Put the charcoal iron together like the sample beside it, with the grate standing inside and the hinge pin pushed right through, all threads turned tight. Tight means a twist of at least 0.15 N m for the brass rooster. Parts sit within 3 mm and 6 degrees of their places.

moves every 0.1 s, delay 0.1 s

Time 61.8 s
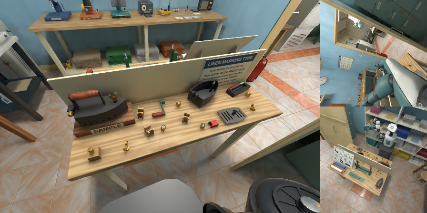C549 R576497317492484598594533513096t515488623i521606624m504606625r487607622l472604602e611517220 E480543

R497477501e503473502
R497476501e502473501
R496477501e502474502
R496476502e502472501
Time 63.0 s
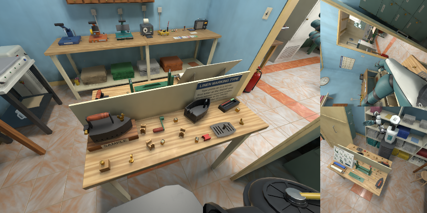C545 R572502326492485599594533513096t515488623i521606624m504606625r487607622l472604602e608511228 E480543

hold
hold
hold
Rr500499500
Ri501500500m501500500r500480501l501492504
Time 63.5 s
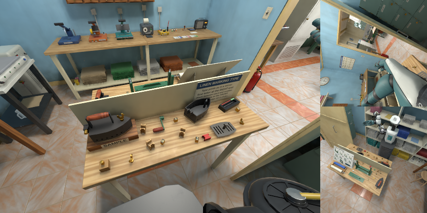C545 R573501326492485599594533513096t515488623i521606624m504606625r487607622l472604602e608511227 E480543

Ri502500500m502500500r501448487l503463506
Ri502500500r502438457l507439486
Rr502459447l506447460
Rl504474456
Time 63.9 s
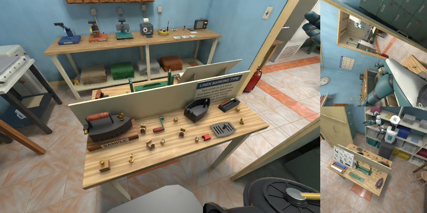C545 R573501326492485599594533513096t515488623i523605624m506606625r488553606l475564607e608511227 E480543

Rr501499488l500497474
Rr500500498l500500492
Rr500500498l501500498
R496498502r500500496l501500496
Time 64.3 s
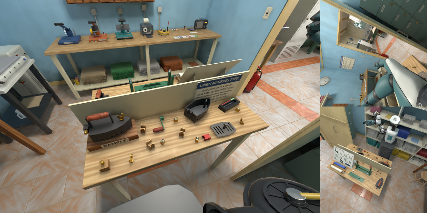C545 R573501326492485599594533513096t515488623i523606624m506606625r490540570l478539564e608511227 E480543

R495500503499499501500r500500498l500501497
R494502505497499502500r500500498l500500498
R494504507496498504500l500500499
R492506508495497506500
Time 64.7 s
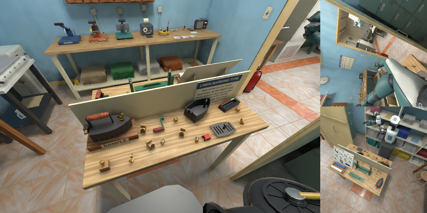C545 R572503327491488599593535513096t515488623i523606624m506606625r490540566l479539560e608510228 E480543

R490508510493495508500
R489510512492495509500
R487512514491494511500
R484514514490493513500
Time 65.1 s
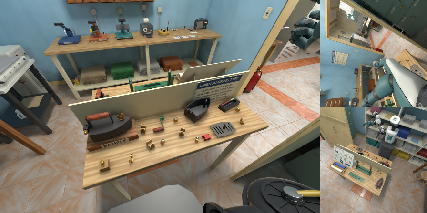C545 R569506331487494599588545514096t515488623i523606624m506606625r490540566l479539560e609511233 E480543

R482515515488492515500
R481516515486492516500
R479517515485492517500
R476517514485491519500
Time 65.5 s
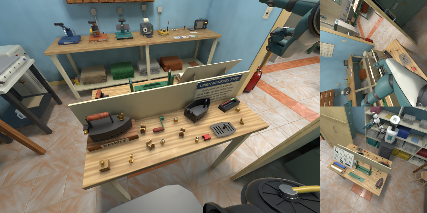C545 R563514336477506597575564514096t515488623i523606624m506606625r490540566l479539560e612512241 E480543

R474516514484490521500
R473515514483490524500
R473514514482490525500
R473512514481490527500
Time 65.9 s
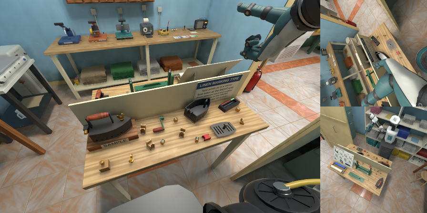C545 R552522342459519589548588503096t515488623i523606624m506606625r490540566l479539560e614517256 E480543

R474509514480490529500
R476505515479491531500
R478502517479492533500
R483500520479493534500
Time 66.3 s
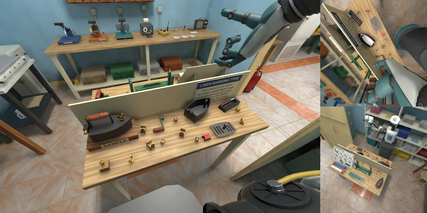C545 R542526347439521577509598481096t515488623i523606624m506606625r490540566l479539560e616525268 E480543

R489498523479495536500
R496497526479497537500
R502496531479499539500
R509496534479500540500
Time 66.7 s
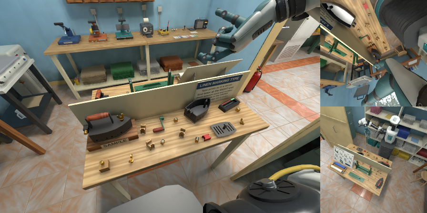C545 R538525355428510568470584456096t515488623i523606624m506606625r490540566l479539560e616536277 E480543

R513494535480502540500
R513488532482504539500
R510478527484506539500
R505467520485507538500
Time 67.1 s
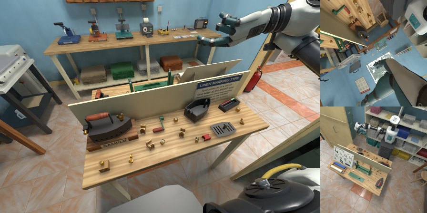C545 R543523368429489570432541438096t515488623i523606624m506606625r490540566l479539560e615549284 E480543

R499459513484506537500
R494456507483505534500
R492460504481503531500
R492465503478502529500
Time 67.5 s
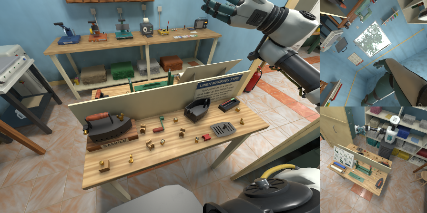C545 R545506376448474581420481443096t515488623i523606624m506606625r490540566l479539560e614558286 E480543

R493472505474501526500
R495479507471500524500
R498488511469500521500
R505497517468502520500
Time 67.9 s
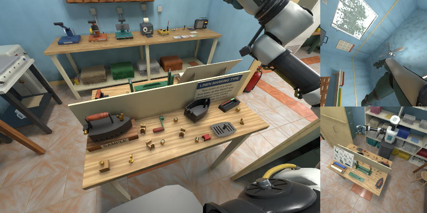C545 R544498378455486588433440457096t515488623i523606624m506606625r490540566l479539560e614557286 E480543

R514506524467505519500
R523515530466508518500
R530524534466509516500e499501501
R532532533467509515500e499503503
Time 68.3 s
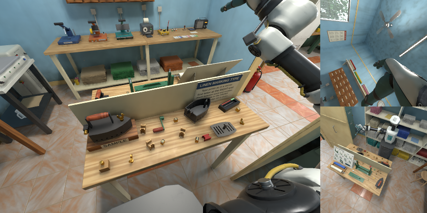C545 R552504390461521590455411502096t515488623i523606624m506606625r490540566l479539560e614556287 E480543

R530539529468508513500e498507504
R527542524469507512500e497507504
R521544517469504511500e497507504
R515545510469502511500e497507504
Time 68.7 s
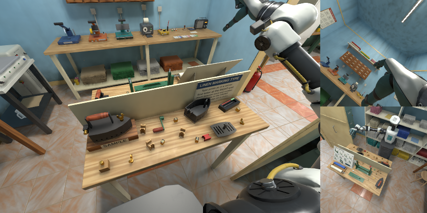C545 R563519399463548579472413540096t515488623i523606624m506606625r490540566l479539560e613559288 E480543

R509544502470500510500e498505503
R504541497472498509500e498505503
R500538492474495508500e497505504
R496533488476494507500e497504504
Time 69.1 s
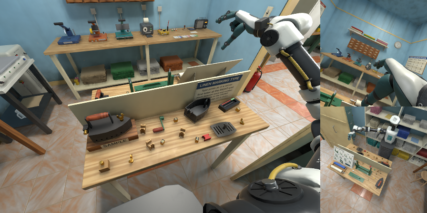C545 R568539401454570554484434573096t515488623i523606624m506606625r490540566l479539560e612561289 E480543

R493530485477493507500
R491525483478492507500
R490521481481491506500
R490518480483491505500
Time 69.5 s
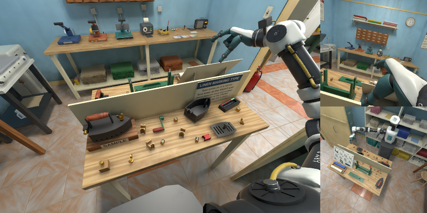C545 R565552395442577524482459589096t515488623i523606624m506606625r490540566l479539560e610564291 E480543

R491514480485491505500
R491510481486491505500
R491508482488491504500
R492506483489492503500
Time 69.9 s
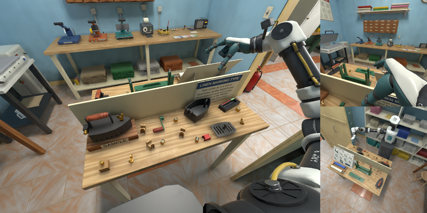C545 R561559385434575497472479594096t515488623i523606624m506606625r490540566l479539560e609565293 E480543

R493504485491493503500
R494503486493494503500
R496502488494494502500
R497500491496496501500
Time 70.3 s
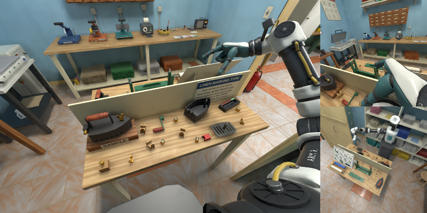C545 R559561380432571483464488593096t515488623i523606624m506606625r490540566l479539560e609566293 E480543

R497499493497497501500
R498499495
R498499497499499500500
hold
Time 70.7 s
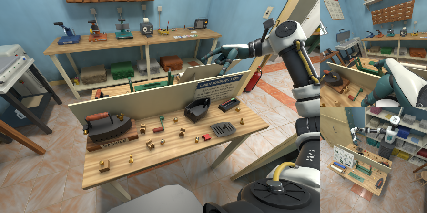C545 R558562377431569476460492591096t515488623i523606624m506606625r490540566l479539560e608566294 E480543

hold
hold
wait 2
R499497498
R498496497
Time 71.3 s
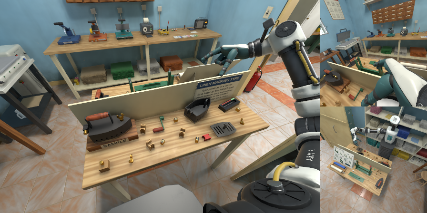C545 R558562377432569476460492591096t515488623i523606624m506606625r490540566l479539560e608567294 E480543

hold
hold
hold
B499500498
B490498489
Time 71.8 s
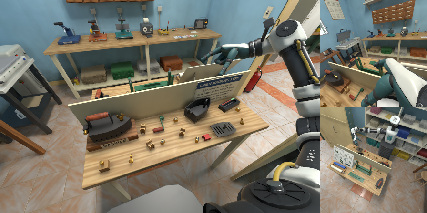C545 R558561376432569476460492591096t515488623i523606624m506606625r490540566l479539560e608566294 E480543

B476496473
B462495459
B455495450
B454494450
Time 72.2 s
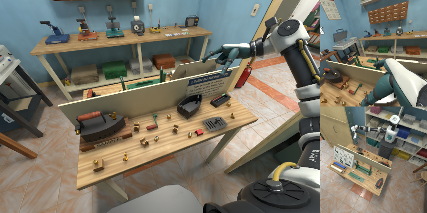C545 R559562375432569475460493591096t515488623i523606624m506606625r490540566l479539560e611564289 E480543

B461495457
B474497472
B491499489
hold
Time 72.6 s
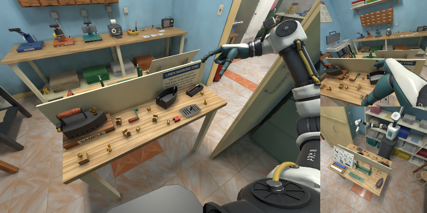C544 R557561377431569477460491591096t515488623i523606624m506606625r490540566l479539560e606566297 E480543

hold
hold
hold
R503496493
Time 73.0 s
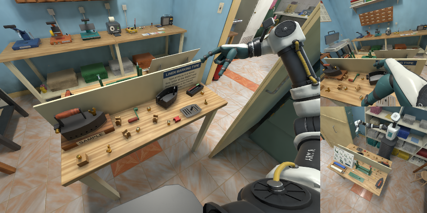C545 R558562376432569475460493591096t515488623i523606624m506606625r490540566l479539560e609566292 E480543

hold
hold
hold
hold
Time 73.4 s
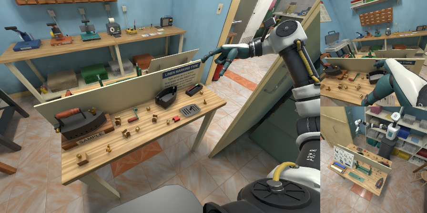C545 R558561376432569476460492591096t515488623i523606624m506606625r490540566l479539560e608566294 E480543

hold
R497506503503499499500t500506501i500490501m500493500
R493516508506499497500t500512501i500485501m500488500
R488527515509498496500t500512501i501487500m500488500
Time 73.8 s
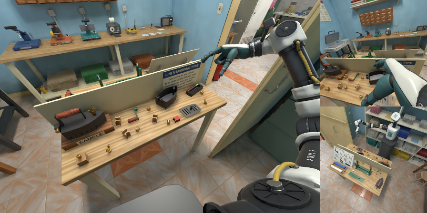C545 R558562377432570476459491591096t515489623i523603625m506605625r490540566l479539560e608567294 E480543

R485535519512497494500t500513500i501489500m500488500
R482541521514496493500t500512500i500488500m500488500
R479544521516496492500t500513500i500487500m500488500
R477545520516496492500t500512500i500489500m500488500
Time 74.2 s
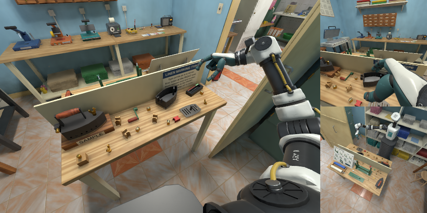C545 R552579386439578486454479586061t515508624i524582625m506586625r490540566l479539560e600580299 E480543

R476545518517496491500t500511500i500495500m500489500
R476543516517496491500t500503500i500497500m500495500
R475542514517496490500t500502500m501497500
R474542512516496490500i500498500
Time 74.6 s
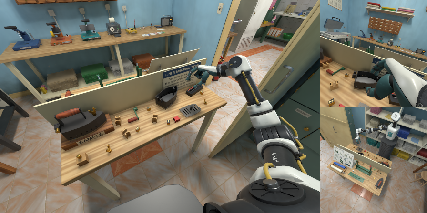C545 R543598394450586502445466577041t515518624i524574625m506575625r490540566l479539560e589594301 E480543

R473540511516496490500t500510498i499495499m500494498r500501498l500500498
R472538508516496489500t500504500i500498500m500498500r500501500l501500500
R472536507516496489500t500500501i500501500m500501500r500500501
R475534506512497492500t500496501l500500501
